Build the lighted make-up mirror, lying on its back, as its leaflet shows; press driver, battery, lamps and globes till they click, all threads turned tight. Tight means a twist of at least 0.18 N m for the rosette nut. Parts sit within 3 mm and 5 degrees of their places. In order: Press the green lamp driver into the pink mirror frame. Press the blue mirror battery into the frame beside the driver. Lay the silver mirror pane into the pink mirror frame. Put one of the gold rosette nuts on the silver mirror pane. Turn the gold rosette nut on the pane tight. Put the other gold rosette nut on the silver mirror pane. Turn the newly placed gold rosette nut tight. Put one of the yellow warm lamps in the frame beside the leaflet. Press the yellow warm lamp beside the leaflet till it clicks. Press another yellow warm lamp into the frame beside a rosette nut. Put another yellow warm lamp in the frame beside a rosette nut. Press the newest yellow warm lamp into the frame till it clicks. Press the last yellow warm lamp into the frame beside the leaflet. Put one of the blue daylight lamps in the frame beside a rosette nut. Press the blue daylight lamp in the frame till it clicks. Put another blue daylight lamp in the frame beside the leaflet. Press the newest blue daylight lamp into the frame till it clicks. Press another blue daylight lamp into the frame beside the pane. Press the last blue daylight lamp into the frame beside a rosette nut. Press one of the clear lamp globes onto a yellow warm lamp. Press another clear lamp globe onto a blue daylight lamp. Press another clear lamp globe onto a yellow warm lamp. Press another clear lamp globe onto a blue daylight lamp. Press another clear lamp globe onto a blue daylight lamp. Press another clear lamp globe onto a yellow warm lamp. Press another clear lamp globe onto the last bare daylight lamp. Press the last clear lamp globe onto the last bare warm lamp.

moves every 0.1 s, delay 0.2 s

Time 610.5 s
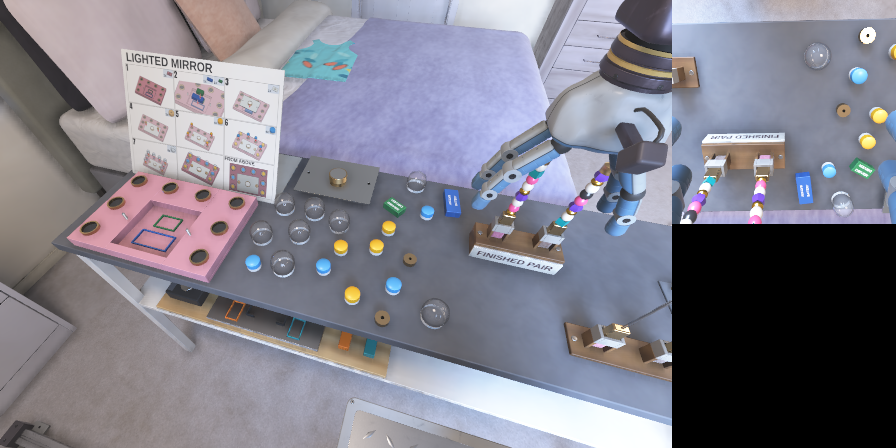C550 R563566313500600500403500526126t518426647i518574647m482574647r482426647e551465229

hold
B500503500
B500509500
B500519500
B500529500
B500538500
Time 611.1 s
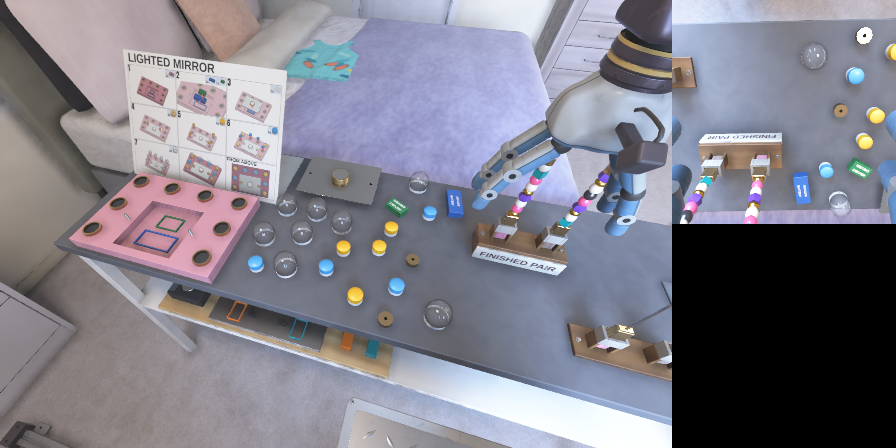C550 R563566314500600500403500526126t518426647i518574647m482574647r482426647e551465229

B500545500
B500552500
B501558500
B501563501
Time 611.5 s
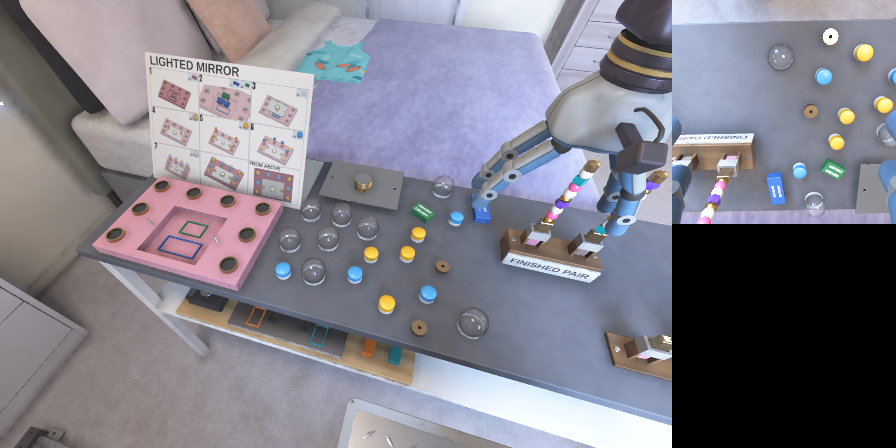C550 R563566313500600500403500526126t518426647i518574647m482574647r482426647e554465228

B500567501
B500569500
B500569500
B500569500
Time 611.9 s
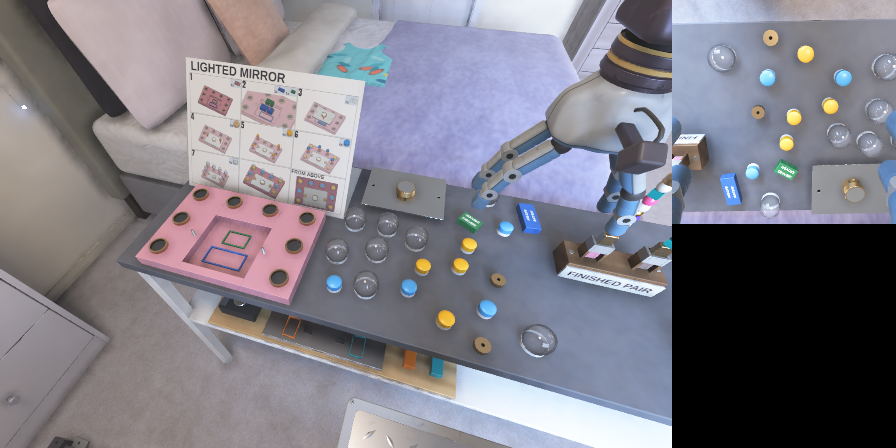C550 R563566313500600500404500526126t518426647i518574647m482574647r482426647e555464228

B501567500
B501564500
B500559500
B500554500
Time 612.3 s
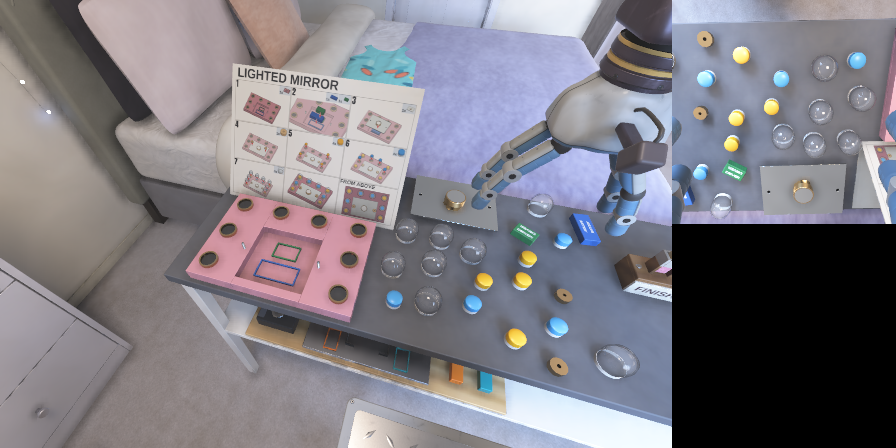C550 R563566313500600500404500526126t518426647i518574647m482574647r482426647e554464228

B500547500
B500539501
B500531501
B500522500
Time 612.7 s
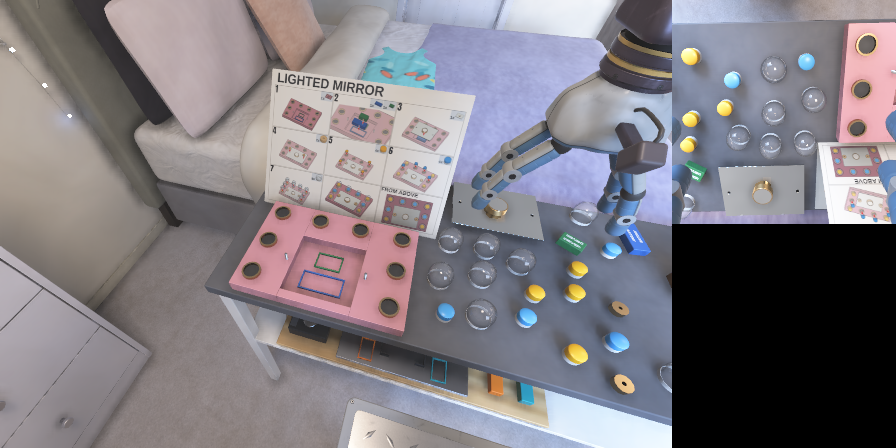C550 R563566313500600500404500526126t518426647i518574647m482574647r482426647e553465228

B501512499
hold
hold
hold
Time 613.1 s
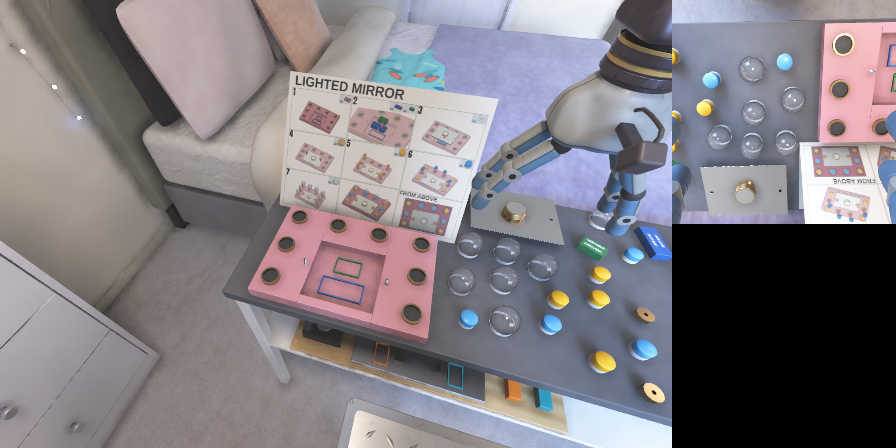C550 R563566313500600500404500526126t518426647i518574647m482574647r482426647e551464229

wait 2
R500499500
R500494499e500494499
R500487499e499487499
R499481499e499481499
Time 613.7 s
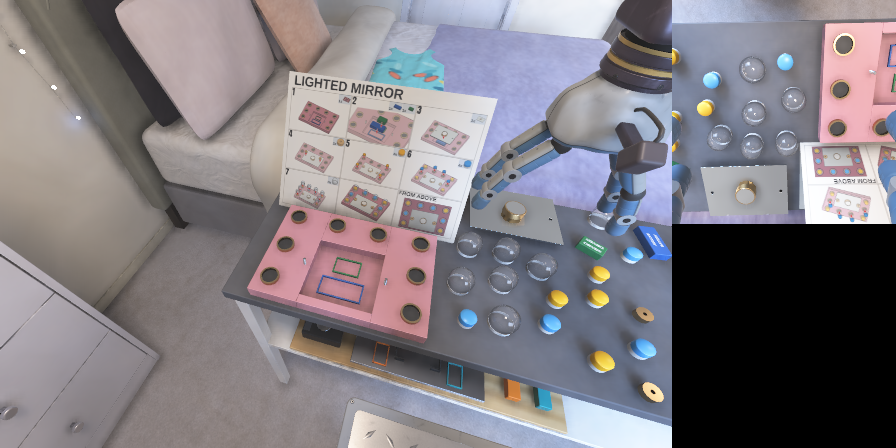C550 R563566313500600500404500526126t518426647i518574647m482574647r482426647e551464229

R500476499e499479498
R500473499e498478497
R500476499e499479498
R500479499e499480499
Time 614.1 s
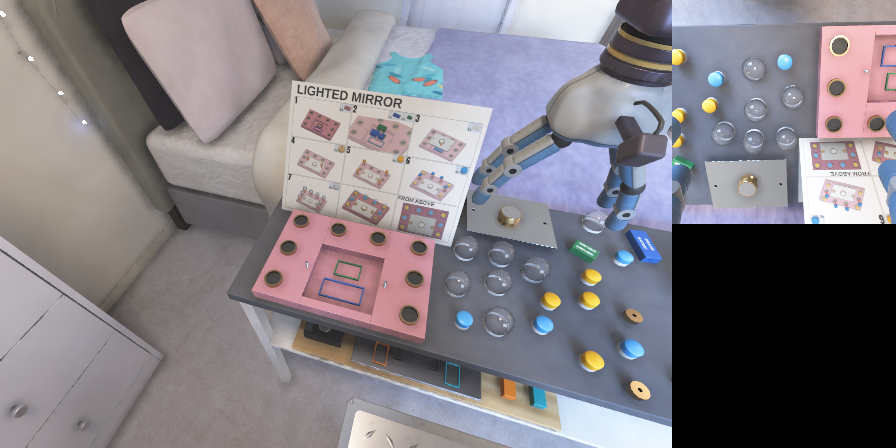C550 R564565315500600500403500526126t518426647i518574647m482574647r482426647e551464230

R500480500e499480500
R500481500e499480501
R500481500e499480500
R500481500e499480501
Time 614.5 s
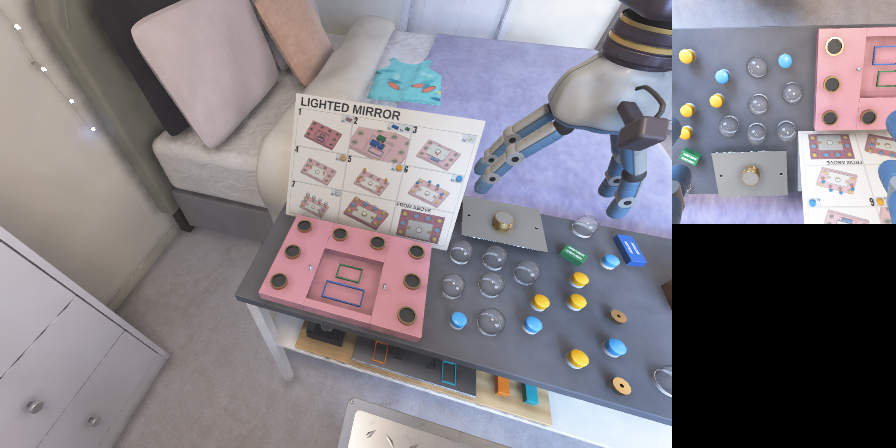C550 R565564319500600500403500526126t518426647i518574647m482574647r482426647e552464233

R500481501e499480501
R501482501e499480502
R501487502e500481505
R501494502
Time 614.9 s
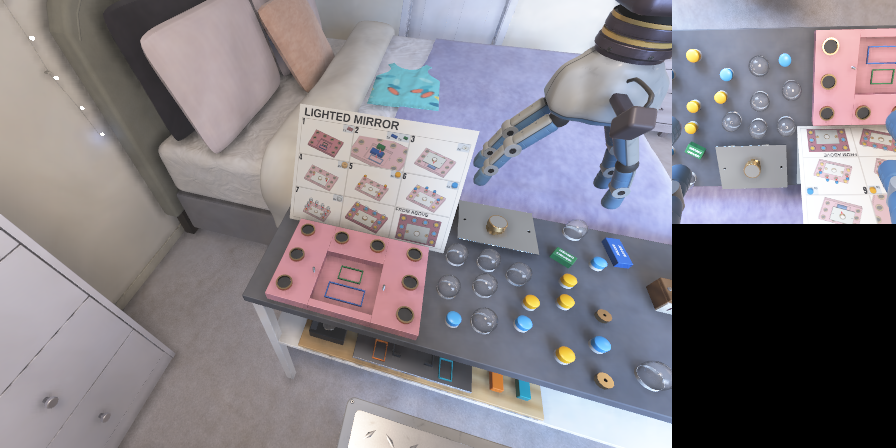C550 R566564323500600500404500526126t518426647i518574647m482574647r482426647e552465238

hold
R500501501
hold
hold
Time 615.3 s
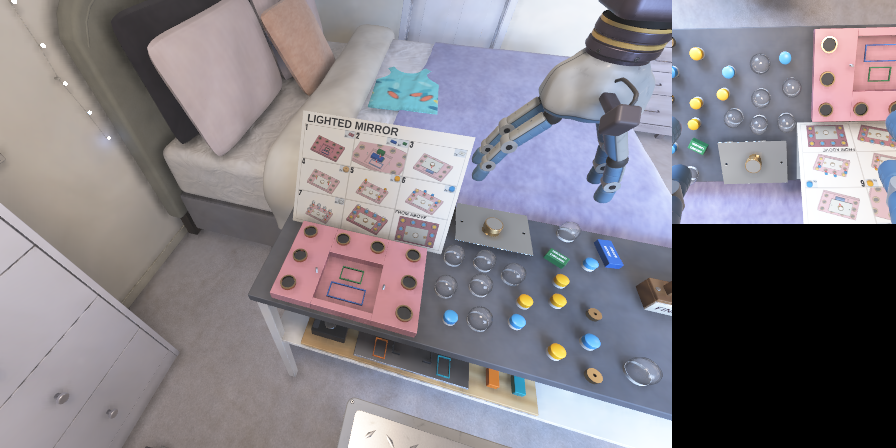C550 R567566327500600500404500526126t518426647i518574647m482574647r482426647e553465243

R507495503500503500500t500501500i500499500m500499500r500501500
R515490506500508500500t500505500i500495500m500495500r500505500
R529491512500517500500t500508500i500492500m500492500r500508500
R541493516500526500500t500510500i500490500m500490500r500510500
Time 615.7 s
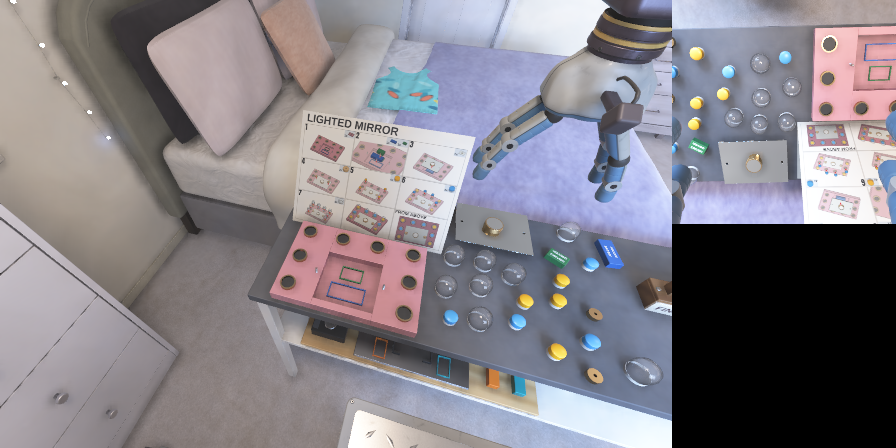C550 R568565327500600500404500528126t518426647i518573647m482573647r482427647e553465243

R547497519500533500500t500510500i500490500m500490500r500510500
R546498518500537500500t500508500i500490500m500490500r500510500
R544499518500539500500t500506500i500490500m500490500r500510500
R542500517500539499500t500505500i500489500m500489500r500511500
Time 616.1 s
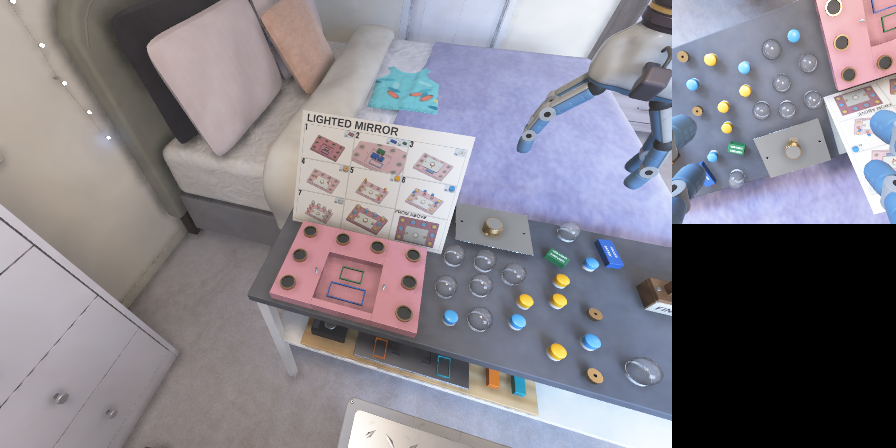C550 R584562334500600500420500560108t518438647i518562647m482562647r482438647e557466250

R540500516500539499500t500506500i500489500m500489500r500511500
R539501516500539499500t500507500i500489500m500489500r500511500
R539503516500539499500t500508500i500489500m500489500r500511500
R540507516500539500500t500508500i500489500m500489500r500511500
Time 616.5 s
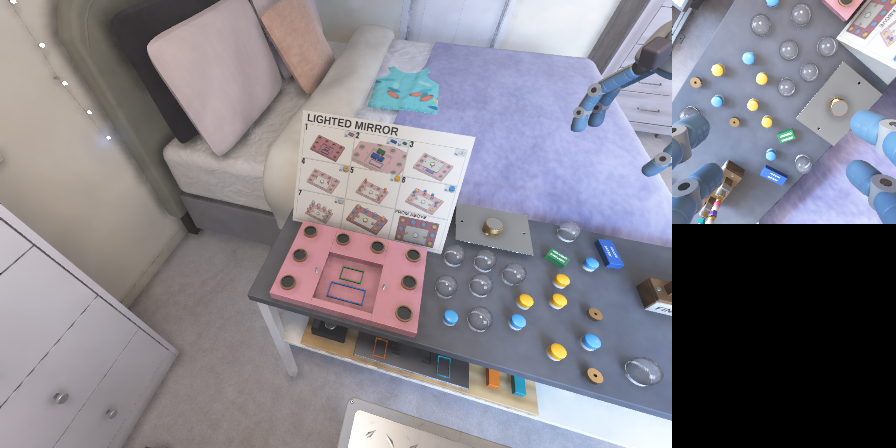C550 R602562342499600500466500594088t518446647i518549647m482549647r482451647e565469261

R540514516501538500500t500508500i500489500m500489500r500511500
R540523516501536499500t500508500i500488500m500488500r500512500
R537534515500532499500t500508500i500495500m500495500r500505500
R534542514500528500500t500509500i500495500m500495500r500505500
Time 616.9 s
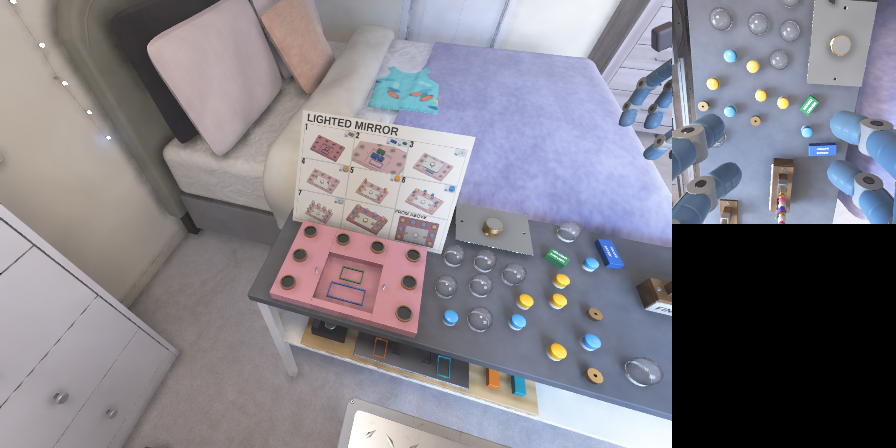C550 R619565349499600500524500597065t518456647i518536647m482536647r482464647e575474272

R529549512500522500500t500510500
R523554509500516499500t500504499i500492498m500492498r500508498
R518557507501511499500t500516496i500475492m500475492r500525492
R514558506501508499500t500503500i500500499m500500499r500500499
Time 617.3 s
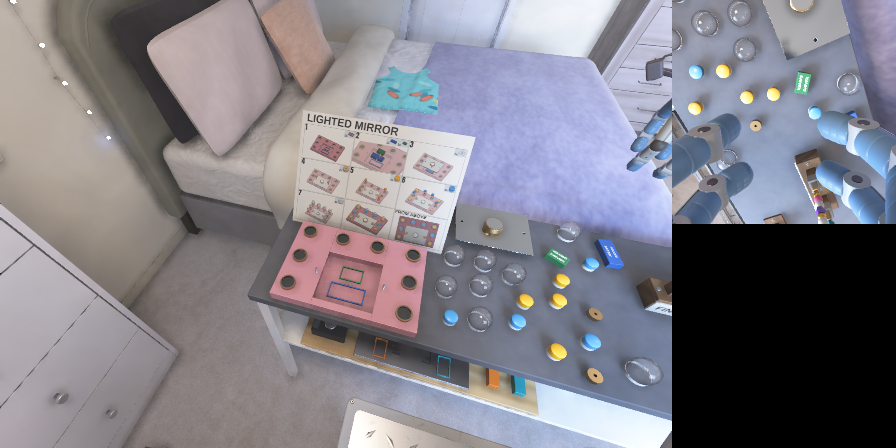C550 R634583355499600500562501579047t518467647i518529647m482529647r482471647e586483284

R511559504500505500500t500501501i500507502m500507502r500493502
R508560504500504500500
R506560503
R504559502501502499500
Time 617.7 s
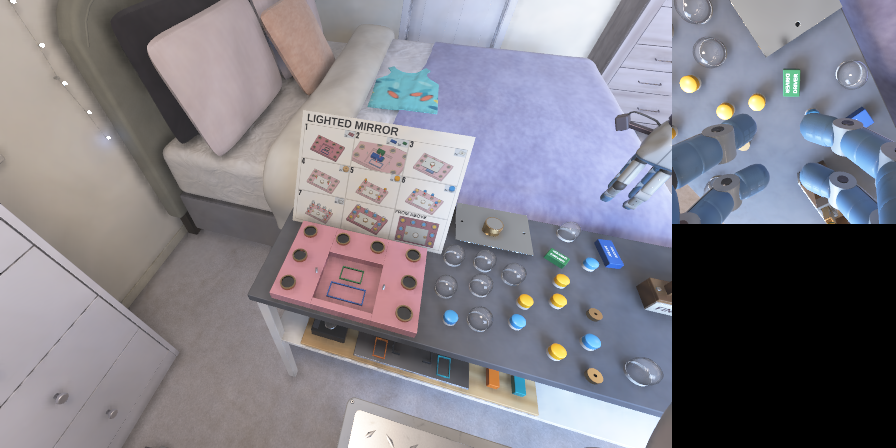C550 R640608358500600500572501570032t518474646i518522645m482522645r482478645e595494293

R503557501
R502553500500501500500
R501544500
R501532500
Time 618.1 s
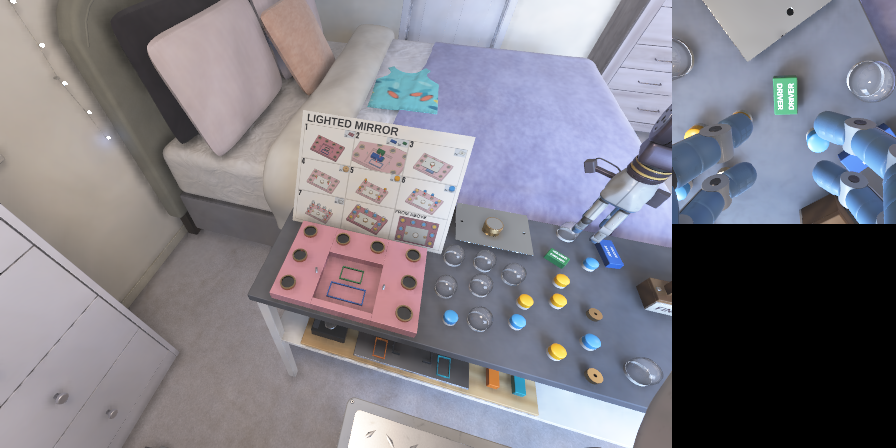C550 R642633359500600500574500567039t518473647i518527647m482527647r482473647e602507302

R500517500
hold
hold
hold
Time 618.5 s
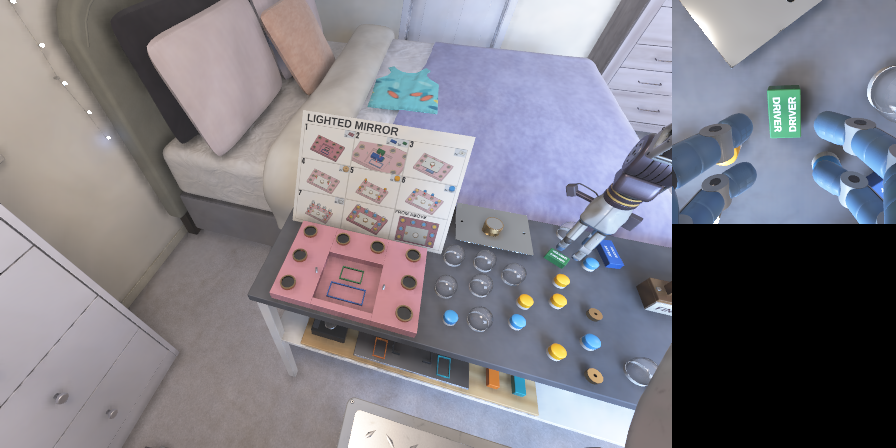C550 R643648359500600500574500567039t518473647i518527647m482527647r482473647e606516307

R498507502
R497515504
R498523504
R499525502
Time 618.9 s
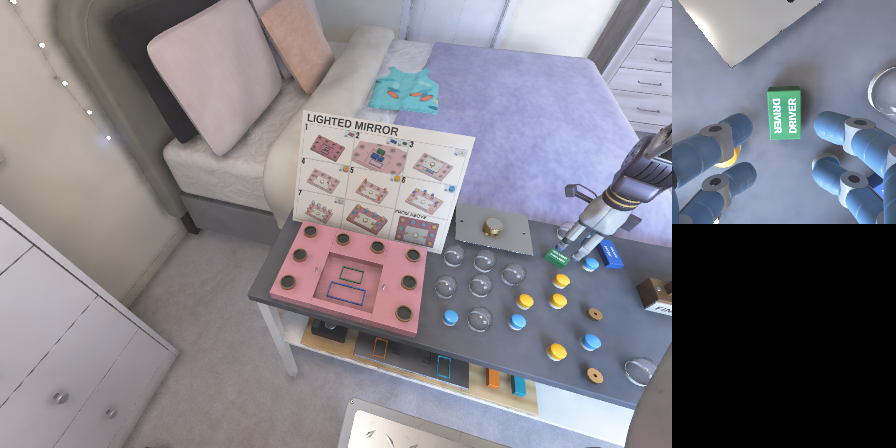C550 R642649360500600500574500567039t518473647i518527647m482527647r482473647e606517308

R499522500
R499515500
R500508500
hold
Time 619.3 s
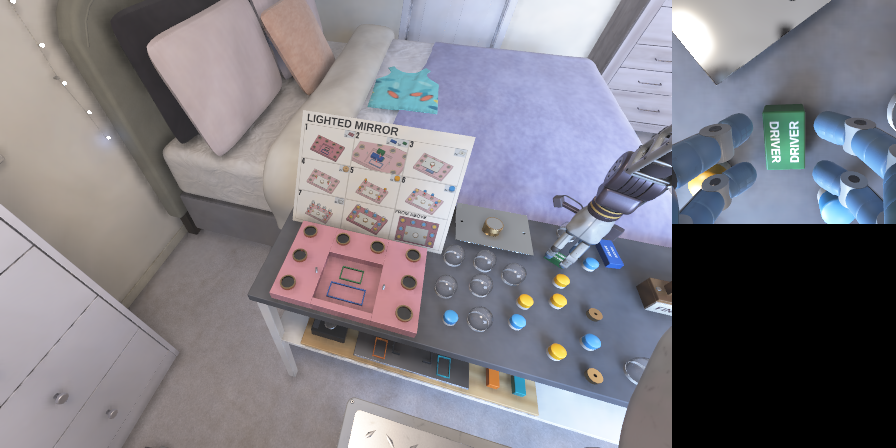C550 R642658360500600500574500567039t518473647i518527647m482527647r482473647e608524311

hold
hold
R500501500t500502500i500498500m500498500r500502500
R500502500t500505500i500495500m500495500r500505500
Rt500505500i500495500m500495500r500505500
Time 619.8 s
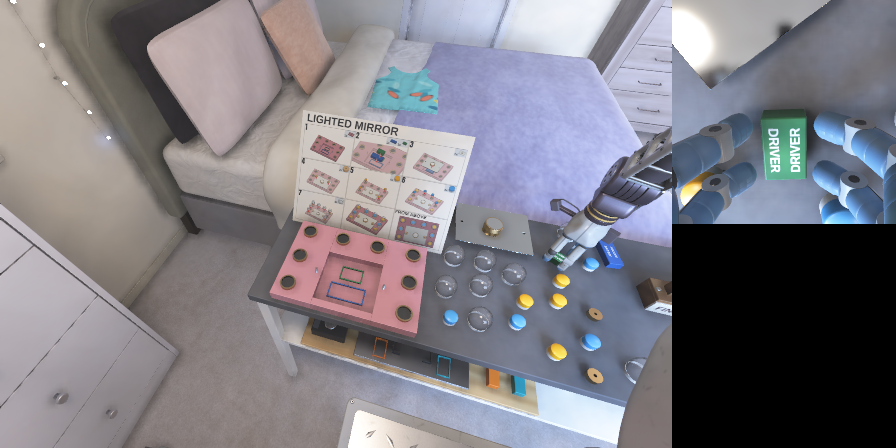C550 R642661360500600500574500567039t518473647i518527647m482527647r482473647e608525311

Rt500505500i500495500m500495500r500505500
Rt500505500i500495500m500495500r500505500
R500498500t500501500i500498500m500499500r500501500
R498489500t500515494i500478491m500479491r500521491
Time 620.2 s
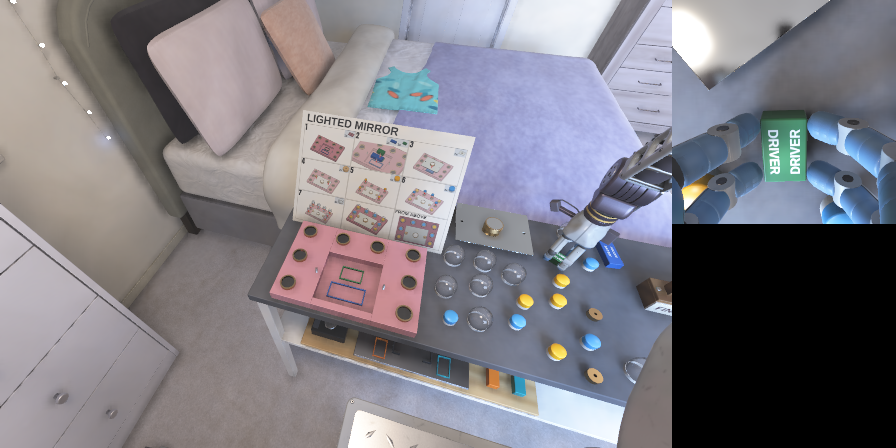C550 R642661360500600500574500567030t518478647i518523647m482523647r482477647e608526312

R494478500t500528486i500461479m500461479r500538479
R481468499500498500500t500533481i500455471m500455471r500545471
R467465497500497500500i500455471
R453472495500496500500t500533481i500453469m500454470r500545471
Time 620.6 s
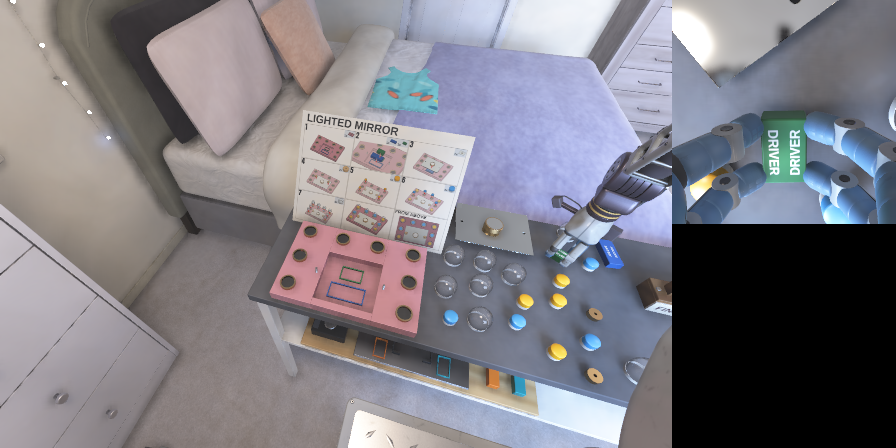C550 R641656360500600500574500567024t518481646i518520646m482520646r482480646e607522310

R444484494500495500500t500534480i500452467m500452468r500546469
R439493494500493500500i500451466m500452467
R438497494499492500500
R438499494499492501500
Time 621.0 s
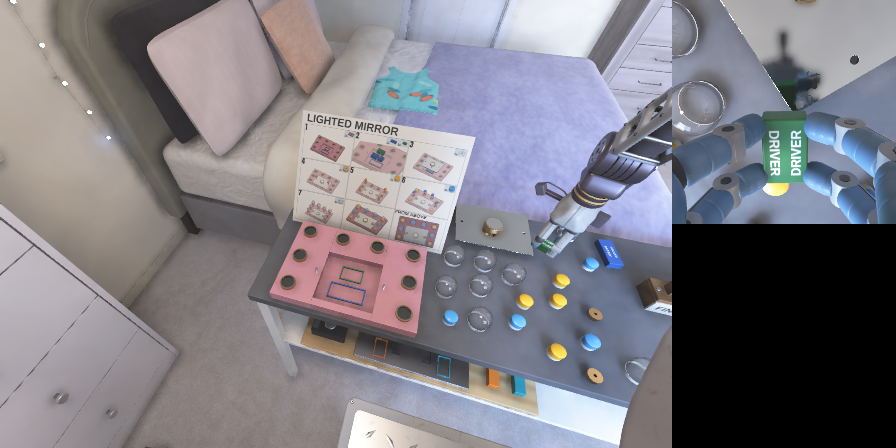C550 R622645358500600500570499571023t518482645i518520646m482520646r482481645e594508308

R439500493500492501500
R439500493500491500500
R438500494500491500500
R438500494500491501500
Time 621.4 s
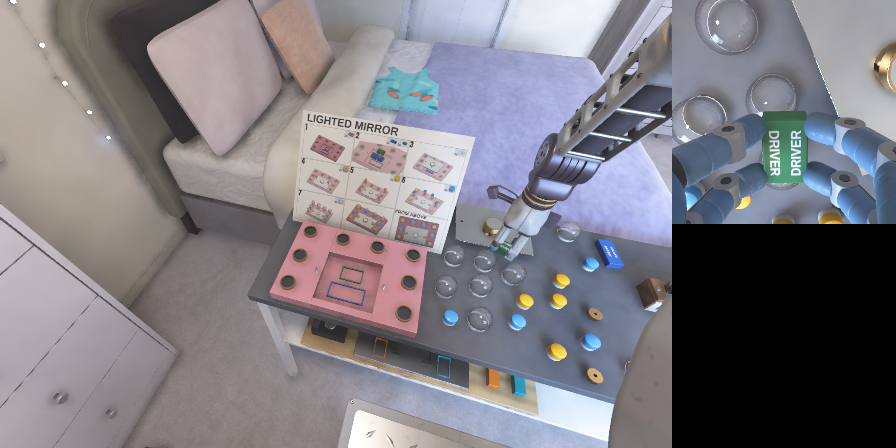C550 R595644355500600500561500579023t518482645i518520646m482520646r482481645e579501309

R439500493500491501500
R439500494500491501500
R438500494500491501500
R438500493500491500500
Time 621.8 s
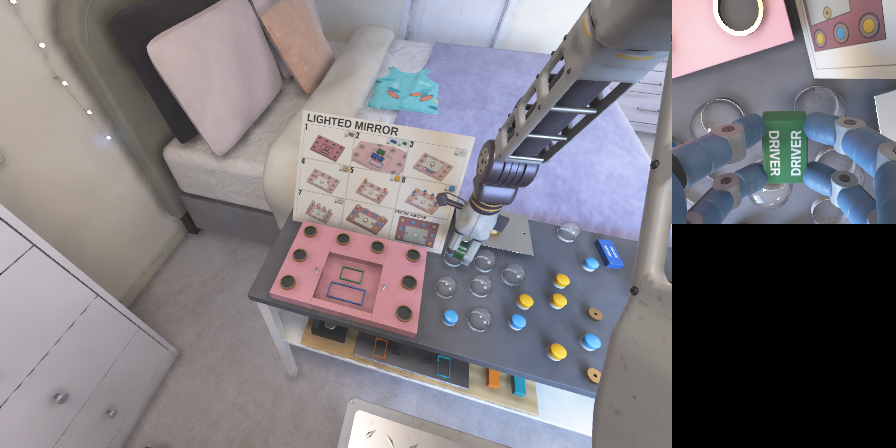C550 R569644351501600500550500587023t518482645i518520646m482520646r482481645e563497310

R438500493500491500500
R438502494500492501500
R439504494499493501500
R441508493499494501500
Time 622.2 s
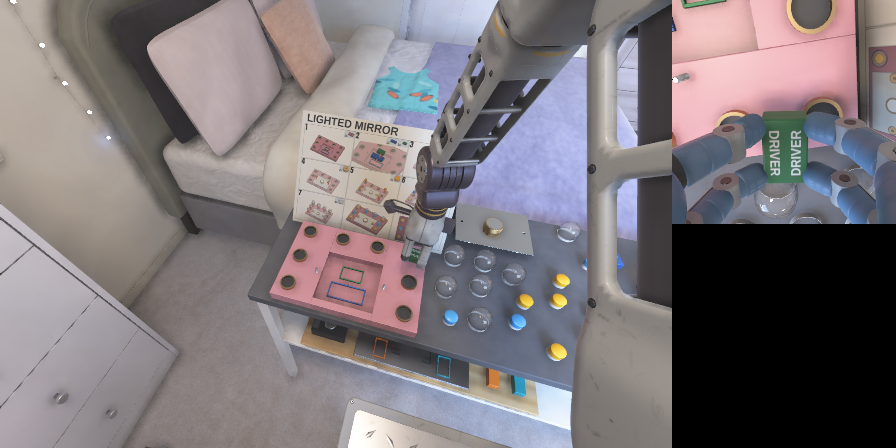C550 R542644348501600501537499593023t518482645i518520646m482520646r482481645e546496309

R444511494500495501500
R456513496500496501500
R471512497
R486507498500499500500
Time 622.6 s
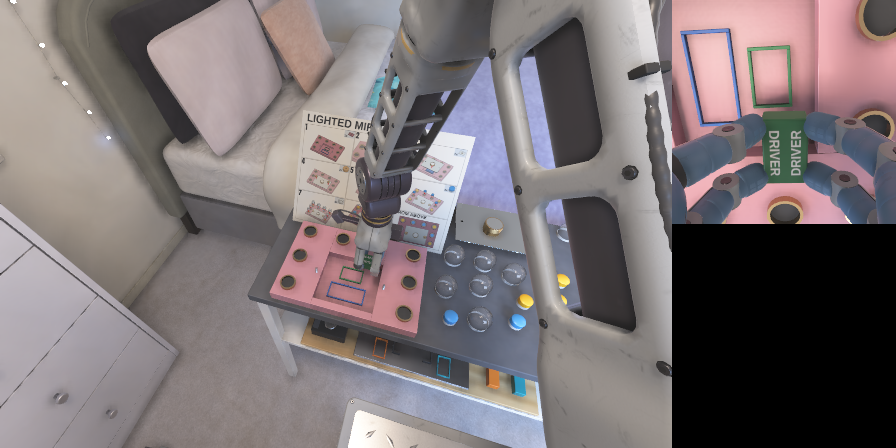C550 R517647345500600500529500596023t518482645i518520646m482520646r482481645e529499309

R495502499
hold
hold
hold
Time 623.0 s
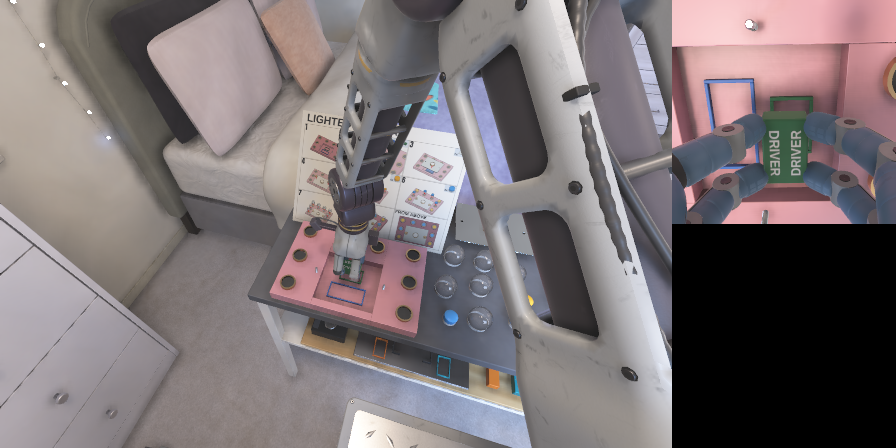C550 R508651344501600500526500597023t518482645i518520646m482520646r482481645e523502309

hold
R501500500
hold
hold
hold
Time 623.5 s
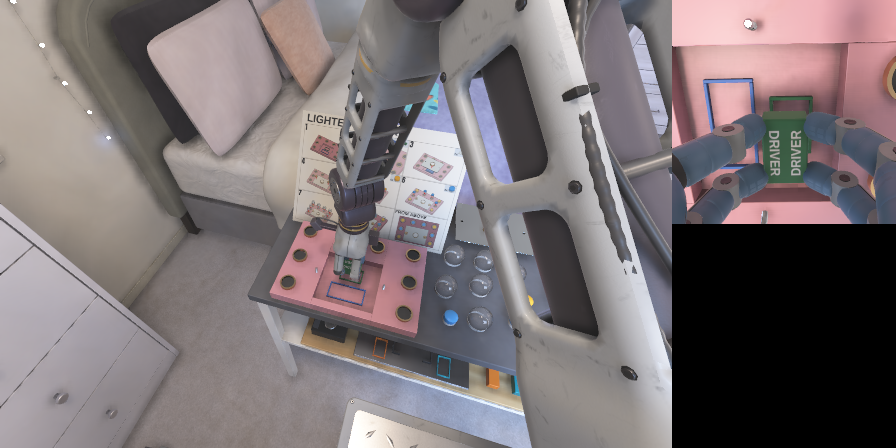C550 R509651344500600500526500597023t518482645i518520646m482520646r482481645e523502309

R502503502
R503508504
R502514504
R500516501
R500515500
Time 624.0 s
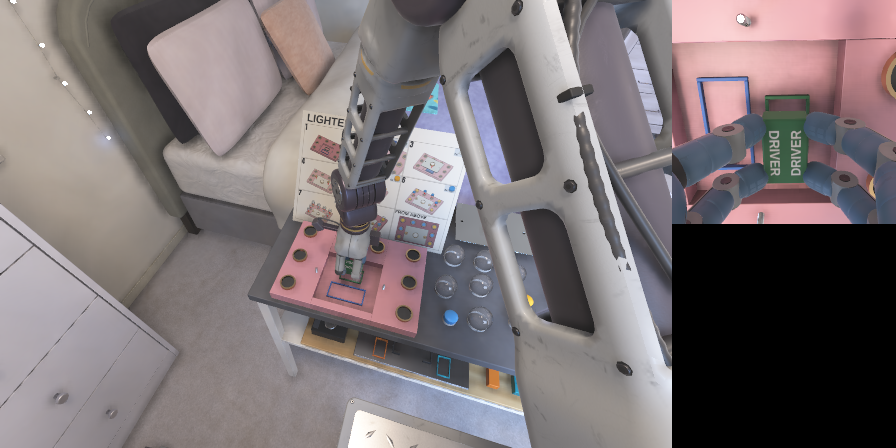C550 R509652345500600500526500596023t518482645i518520646m482520646r482481645e523503311

R500510500
R500506500
hold
hold
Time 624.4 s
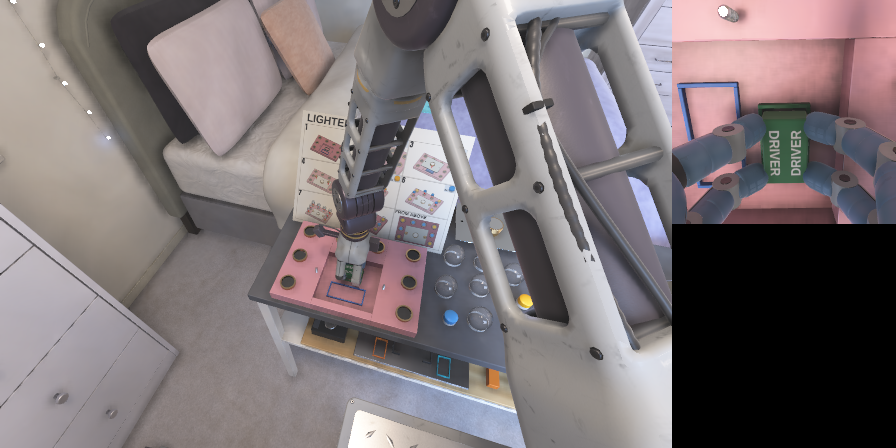C550 R510658345500600500526500597023t518482645i518520646m482520646r482481645e522508314

hold
R500503500
R500508499
R500510499
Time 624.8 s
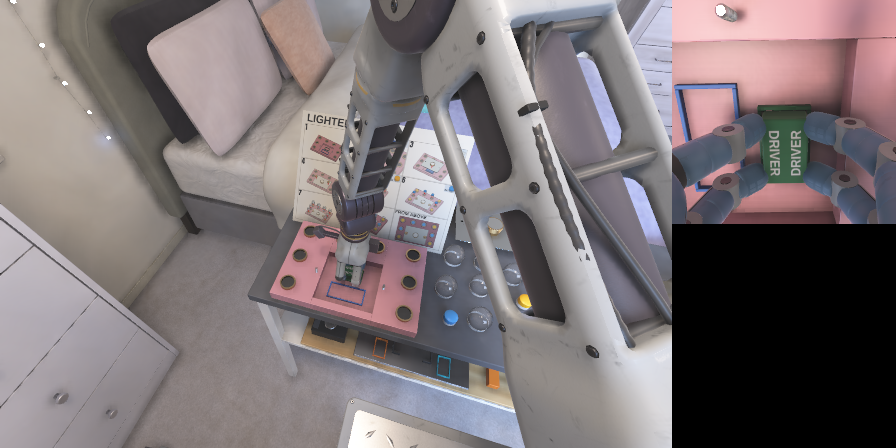C550 R510659345500600500526500597023t518482645i518520646m482520646r482481645e522509314

R501514499i500452467r500547468
R501514499500500500500
hold
hold
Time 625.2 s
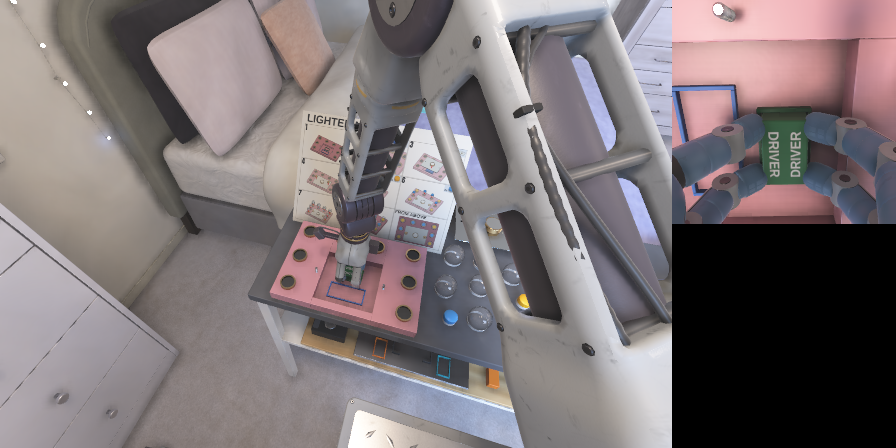C550 R509660346500600500526500597023t519482645i518520645m482520645r482481645e522509315

R500506499t500527487i500461479m500462479r500538479
R500501500t500510496i500485495m500485495r500515495
R500499500t500499500i500499500m500499500r500501500
R500498500i500499500m500499500r500501500
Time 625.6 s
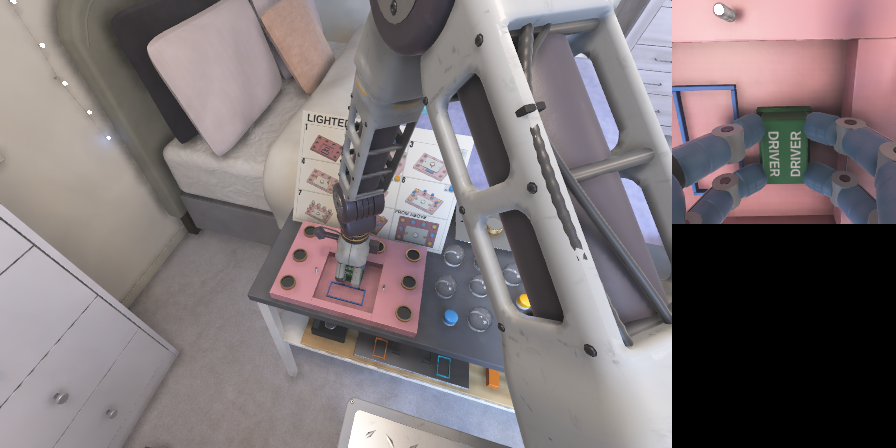C550 R509660345500600500526500597023t519481645i518520645m482520645r482481645e522509315

R500498500i500500499m500500499r500501500
R500496500t500500499i500500499m500500499r500500499
R503486500t500498499i500501499m500501499r500498499
R509476501500501500500t500494500i500505500m500505500r500494499
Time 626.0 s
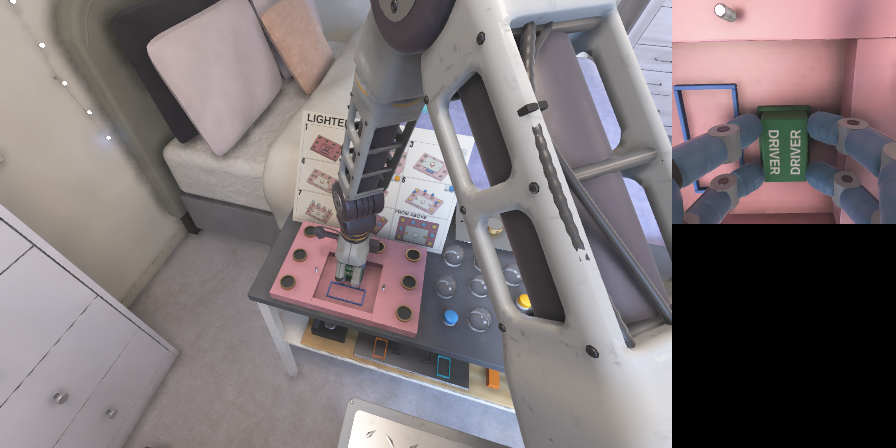C550 R510659345500600500526500596028t519479646i518523646m482522646r482479646e522509314

R525471503500504500500t500494501i500506501m500506501r500493501
R542473505500507500500t500495501
R555480505500509500500t500497501m500503501
R561490506499511500500
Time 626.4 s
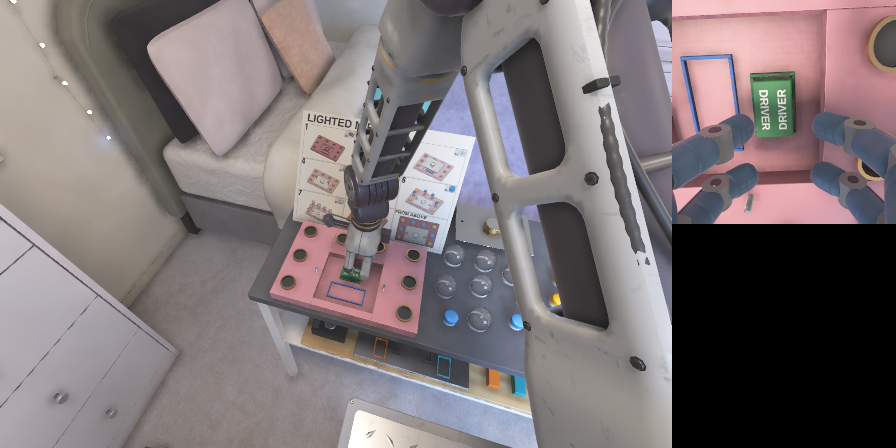C550 R515651346500600500529500596036t519474645i518526646m482526645r482474645e527502310

R564496507500514500500
R564499507500515499500
R564500506500516499500
R564501506500517500500
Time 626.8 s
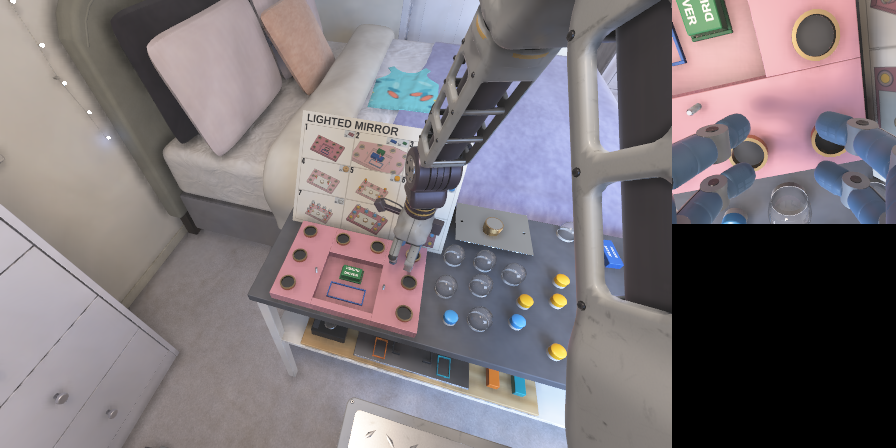C550 R543645349499600500547500588041t519471646i518528646m482528646r482472646e545497310

R564500506500518500500
R564500506500518499500
R564500506500519499500
R564500506500519499500
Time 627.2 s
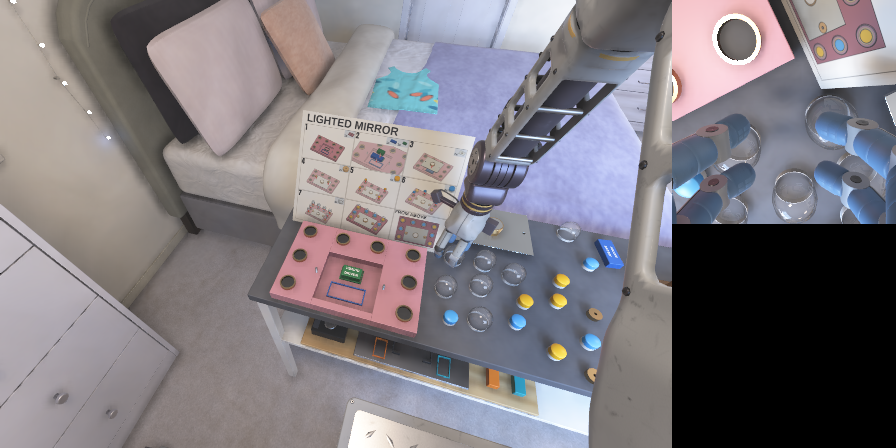C550 R571645352499600500568500573041t519471646i518528646m482528646r482472646e563498310

R564500506500520499500
R563500506500520499500
R563500506500519500500
R563500506500519500500
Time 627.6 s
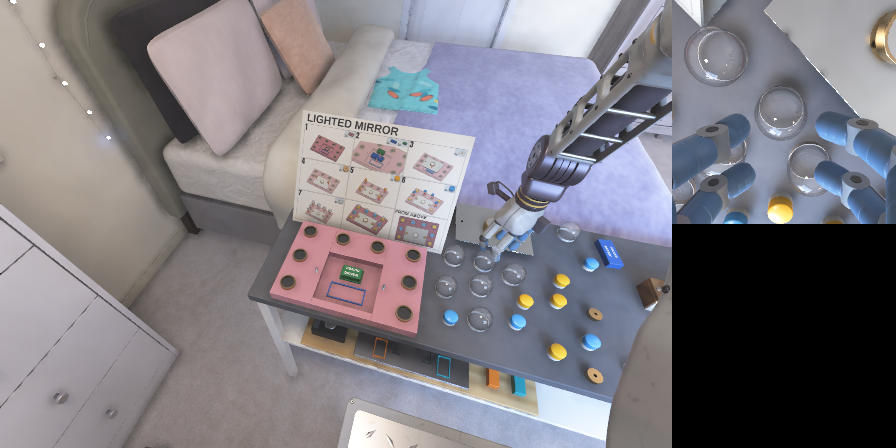C550 R598645355500600500586500550041t519471646i518528646m482528646r482472646e580502309

R564500506500519499500
R564500506500518499500
R563500506500517499500
R563500506500517500500
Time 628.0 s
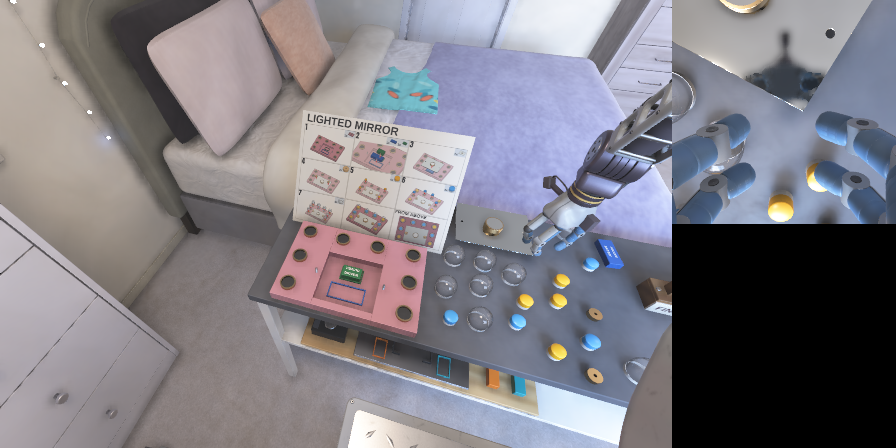C550 R626645359500600500597500524041t519471646i518528646m482528646r482472646e595508308

R563501506500515500500
R563502506500514499500
R562504506500513499500
R559506506501511499500
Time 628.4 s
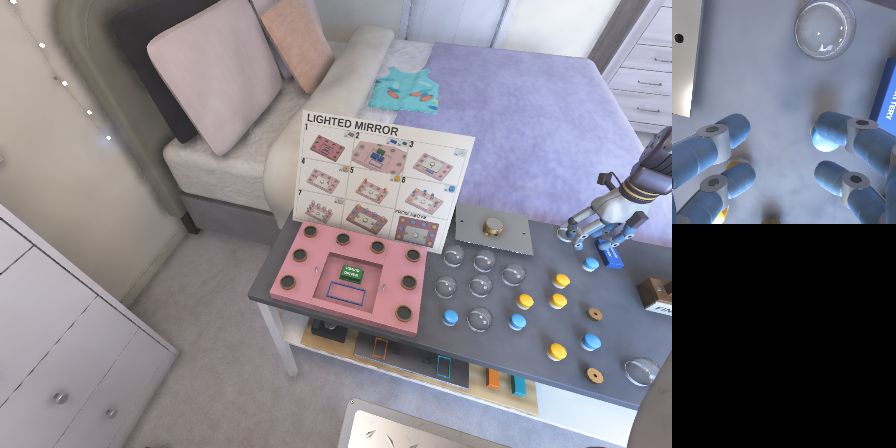C550 R653645362499600500600501500041t519471646i518528646m482528646r482472646e609518306

R546508504501508499500
R532507503500505499500
R517504502
hold
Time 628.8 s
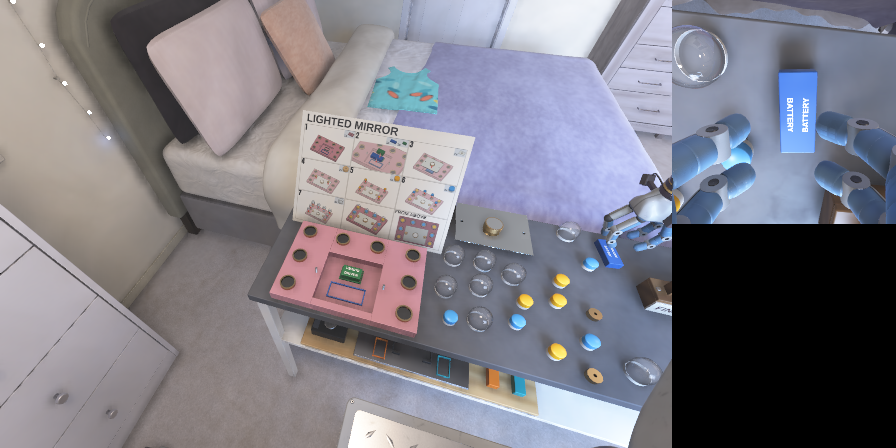C550 R676648364500600500599500485041t519471646i518528646m482529646r482472646e621534306

hold
hold
hold
hold
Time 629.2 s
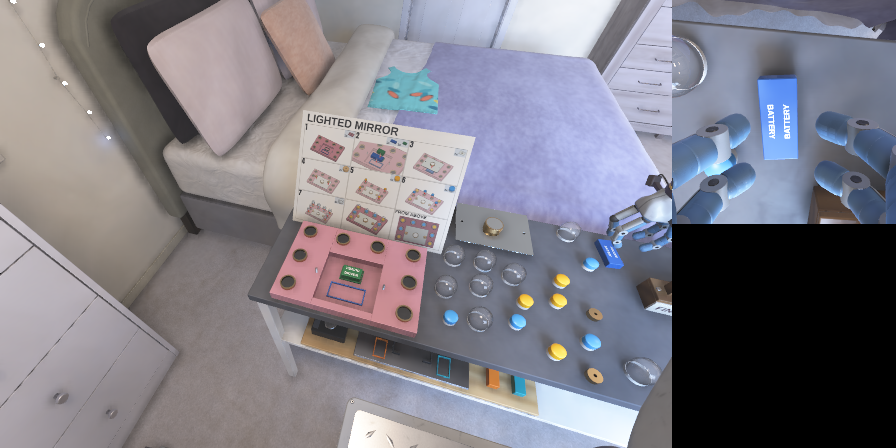C550 R679648365500600500599500484041t519471646i518528646m482529646r482472646e623538306

R498517501
R496533502
R497533502
R499520501
R500510500
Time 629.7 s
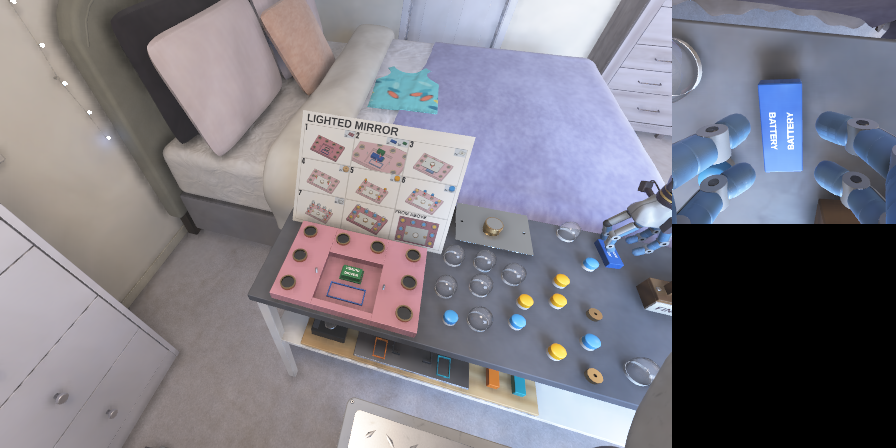C550 R678655365500600500599500484041t519471646i518528646m482529646r482472646e623542307

hold
hold
hold
R500501500t500501500i500499500m500499500r500501500
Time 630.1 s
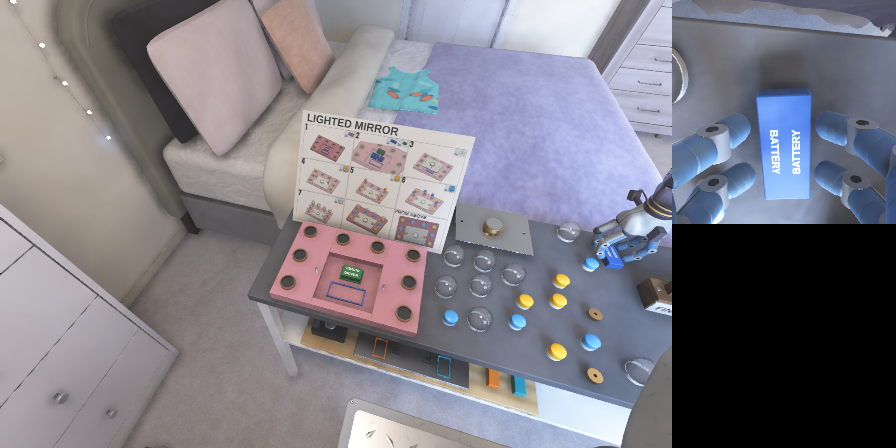C550 R677661365500600500599500484041t519471646i518528646m482529646r482472646e624546308

R500503500t500504500i500496500m500495500r500504500
Rt500508500i500492500
Rt500504500i500496500m500495500r500504500
Rt500504500i500496500m500495500r500504500
R500498500t500499500i500501500m500499500r500504500
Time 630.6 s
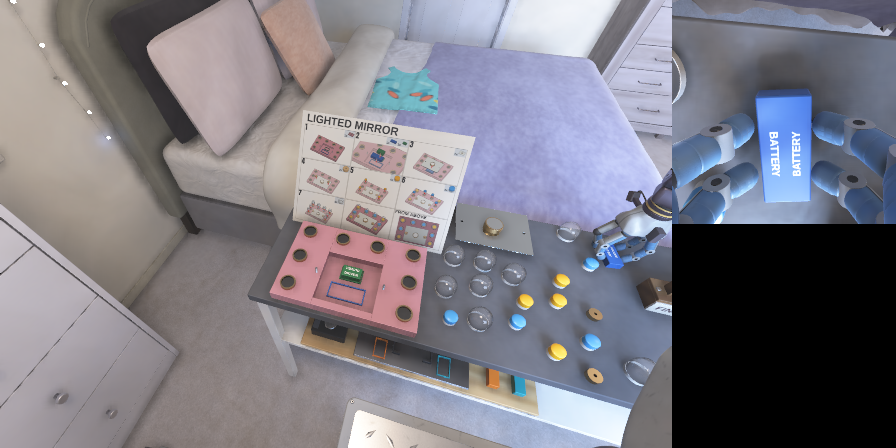C550 R677662365500600500599500484034t519475646i518525646m482525646r482475646e624547308

R499488500t500506498i500490497m500491497r500509497
R496475500t500521492i500469487m500470487r500529488
R484462501500498500500t500534482i500454472m500454472r500544473
R470457501500495500500t500537479i500451467m500451467r500548468
